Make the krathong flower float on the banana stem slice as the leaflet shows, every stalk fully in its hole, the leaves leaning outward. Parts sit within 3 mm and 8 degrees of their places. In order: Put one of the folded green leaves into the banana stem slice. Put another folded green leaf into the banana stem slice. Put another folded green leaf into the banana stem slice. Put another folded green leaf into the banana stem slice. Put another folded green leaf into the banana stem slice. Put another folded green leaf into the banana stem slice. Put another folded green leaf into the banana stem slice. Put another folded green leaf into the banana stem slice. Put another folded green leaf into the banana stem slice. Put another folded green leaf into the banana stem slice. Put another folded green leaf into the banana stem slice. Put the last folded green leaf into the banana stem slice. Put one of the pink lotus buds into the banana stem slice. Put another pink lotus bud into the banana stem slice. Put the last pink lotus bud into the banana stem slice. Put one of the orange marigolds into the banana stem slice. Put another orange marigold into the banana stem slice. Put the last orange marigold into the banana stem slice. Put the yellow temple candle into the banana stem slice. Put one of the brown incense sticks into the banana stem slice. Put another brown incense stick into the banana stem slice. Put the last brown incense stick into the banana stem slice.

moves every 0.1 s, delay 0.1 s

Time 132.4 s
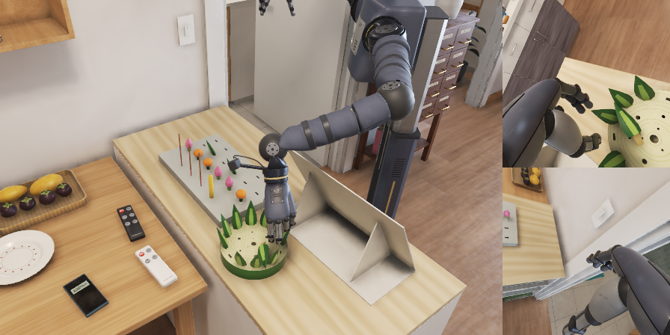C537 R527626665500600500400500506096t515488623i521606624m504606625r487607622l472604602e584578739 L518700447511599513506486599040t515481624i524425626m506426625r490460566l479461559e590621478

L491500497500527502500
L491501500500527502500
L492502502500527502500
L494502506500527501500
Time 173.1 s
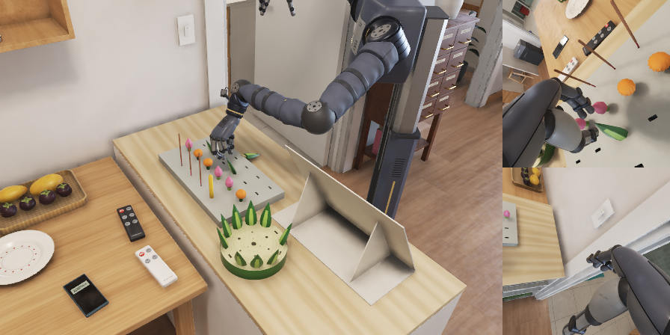C537 R527626665500600500400500506096t515488623i521606624m504606625r487607622l472604602e584577739 L482709546519598492581489558019t515470624i524436625m506436625r490460566l479461560e549650507

L504513502t500498500i500503500m500502500r499500500
L506518503t500492498i499504499m500503499r500500499
L506520504t502483494i499509497m500508497r500500497l500500498
L506519504t500500501i500501500m500501500r500500501l500500501e501505502
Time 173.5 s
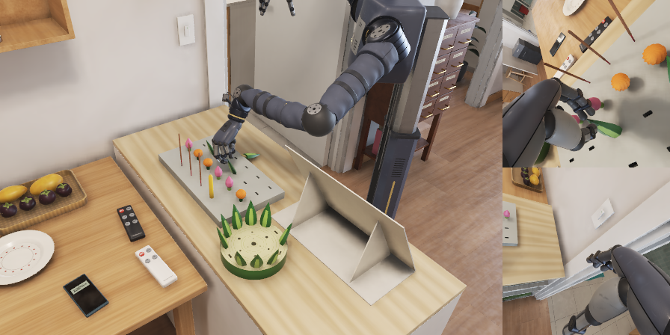C537 R527626665500600500400500506096t515488623i521606624m504606625r487607622l472604602e584577739 L484716548519598492581489558003t516460622i523442624m506441624r490460565l479461559e550653508

L505516504t500495498i500503499m500503499r500499499l500499499
L504513502t500501501i500501500m500501500r500500497l501499497
L502509501i500502500r500500497l501499497
Lt501499500i500500501r500500497l501499498
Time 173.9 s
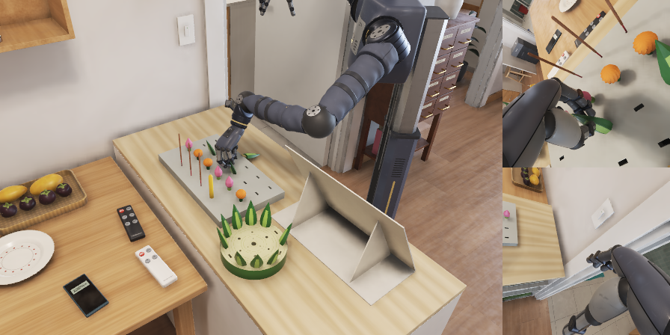C537 R527626665500600500400500506096t515488623i521606624m504606625r487607622l472604602e584578739 L485721549519598492581490558005t515462623i523442624m506441624r490460562l479460556e550655509

L501502500t501500500m500501500r500500497l500500498
Lt501501500i500499500l500500498
Lt501502501m500500501r500499499
Ll500500501
